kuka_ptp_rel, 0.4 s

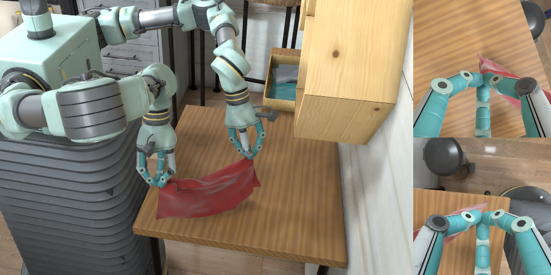R joints 119 29 -115 132 -110 101 87, 364 -183 164, 5 -30 -95, -91 38 -17, 0, tips 0 -9 145, 5 4 144, -7 5 143. L joints 103 11 -101 88 -115 83 -30, 566 -35 165, 27 -14 -95, 8 -98 17, 0, tips 0 9 145, 6 -3 144, -8 -3 145. Torso joints 262. Base. Camera 621 -846 846, -16 77 -62, 98 21 0

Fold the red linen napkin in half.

R: PTP_REL {A1 -0.34, A2 -0.82, A3 1.17, A4 -0.19, A5 0.88, A6 0.05, A7 1.21}
L: PTP_REL {A1 0.08, A2 0.88, A3 0.18, A4 0.09, A5 0.97, A6 -0.01, A7 -1.94}
